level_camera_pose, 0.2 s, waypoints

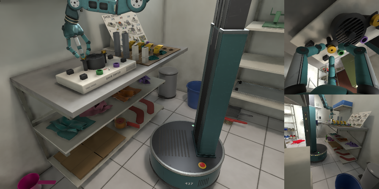R -313 261 871, 20 98 -3, 97 -21 -15, 41, tips 0 -28 152, 25 14 152, -25 14 152. Base. Camera 1199, -1 50 86, 100 2 0
R422565468520598497597479485041t500500500i500500500m500500500 B500500500

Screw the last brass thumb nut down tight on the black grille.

R422565468520598496597479485041
